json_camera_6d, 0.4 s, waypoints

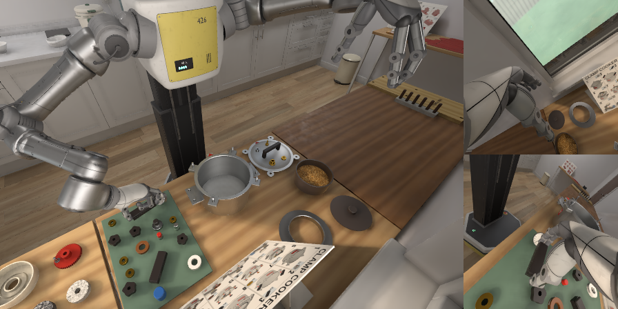R -303 180 724, -3 71 71, 72 -48 51, 78, tips 11 4 134, 25 98 136, 7 99 135, -11 44 66. L 251 -166 408, -2 70 71, -61 -57 55, 104, tips 9 10 133, 25 -112 135, 6 -113 135, -11 -113 131. Base. Camera 703, 2 -71 -71
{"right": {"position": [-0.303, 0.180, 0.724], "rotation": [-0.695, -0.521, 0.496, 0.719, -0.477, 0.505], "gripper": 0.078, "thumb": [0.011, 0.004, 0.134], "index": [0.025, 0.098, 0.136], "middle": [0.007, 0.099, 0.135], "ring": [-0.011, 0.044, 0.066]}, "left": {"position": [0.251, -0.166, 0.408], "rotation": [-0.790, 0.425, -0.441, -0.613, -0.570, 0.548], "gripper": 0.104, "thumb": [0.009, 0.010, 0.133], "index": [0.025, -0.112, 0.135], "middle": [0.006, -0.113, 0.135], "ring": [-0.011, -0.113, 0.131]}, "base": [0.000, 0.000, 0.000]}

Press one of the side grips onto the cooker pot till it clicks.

{"right": {"position": [-0.230, 0.117, 0.702], "rotation": [-0.861, -0.370, 0.349, 0.509, -0.602, 0.615], "gripper": 0.063, "thumb": [0.013, 0.041, 0.130], "index": [0.024, 0.081, 0.135], "middle": [0.006, 0.080, 0.133], "ring": [-0.011, 0.045, 0.061]}, "left": {"position": [0.252, -0.166, 0.408], "rotation": [-0.790, 0.425, -0.441, -0.613, -0.571, 0.547], "gripper": 0.104, "thumb": [0.009, 0.010, 0.133], "index": [0.025, -0.112, 0.135], "middle": [0.006, -0.113, 0.135], "ring": [-0.011, -0.113, 0.131]}, "base": [0.000, 0.000, 0.000]}
